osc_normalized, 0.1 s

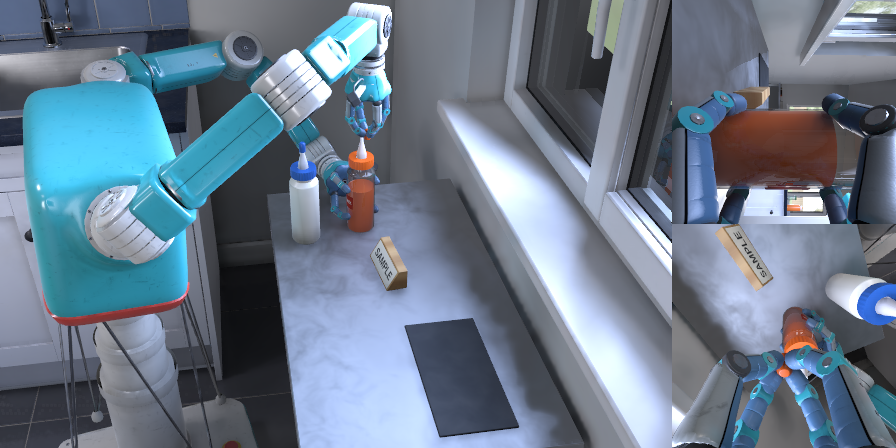R 519 -57 264, 0 1 -100, -12 99 1, 8, tips 0 -10 123, 11 0 123, 0 11 123, -11 0 123. L 523 -6 73, 12 -99 0, 71 9 70, 80, tips 0 49 123, 48 0 123, 0 -45 123, -46 0 123. Base. Camera 35 -1300 968, 26 78 -57, 94 -33 -2

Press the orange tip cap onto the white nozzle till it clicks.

[0.009, 0.087, -0.002, 0.000, 0.000, 0.000, 1.00, 0.000, 0.000, 0.000, 0.000, 0.000, 0.000, 0.000, 0.000, 0.000, 0.000, 0.000, 0.000, 0.000, 0.000, 0.000, 0.000, 0.000, 0.000, -0.03, 0.000, 0.000, 0.000, 0.000, 0.000, 0.000, 0.000, 0.000, 0.000, 0.000, 0.000, 0.000, 0.000, 0.000, 0.000]
